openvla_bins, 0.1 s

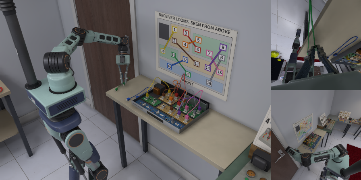R -83 -66 1852, 3 100 5, 100 -3 -9, 11. Base. Camera 991, -6 -84 -55

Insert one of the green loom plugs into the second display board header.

127 116 118 132 131 129 0 128 128 128
